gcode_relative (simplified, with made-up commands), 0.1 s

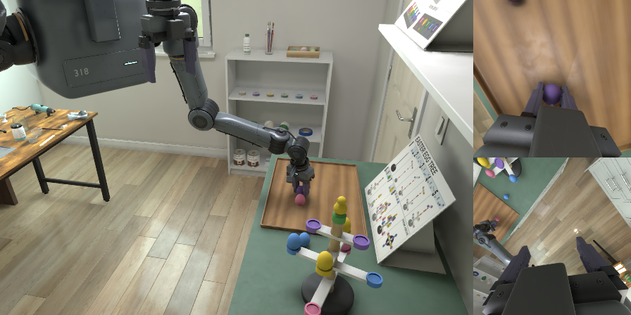R 316 55 601, 0 0 -100, 0 -100 0, 94. L 297 590 28, -3 21 -98, 99 13 0, 35. Base. Camera 1025 -349 816, -67 56 -48, 65 76 -1

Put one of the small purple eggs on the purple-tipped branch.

T2 G91 G1 X0.7 Y-1.4 Z9.2 A0.0 B0.1 C-0.2 S21.0
